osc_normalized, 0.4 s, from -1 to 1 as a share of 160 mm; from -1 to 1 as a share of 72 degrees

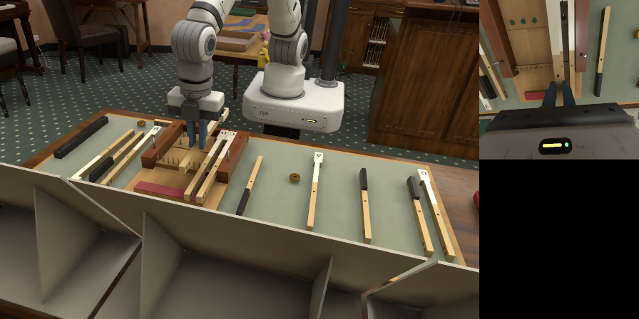R 605 -118 130, 0 1 -100, -1 100 1, 12. Base. Camera 1230 125 529, -81 -19 -55, -25 97 4

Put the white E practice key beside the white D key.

[0.003, -0.091, -0.233, -0.002, -0.002, 0.001, 1.00, 0.000, 0.000, 0.000]
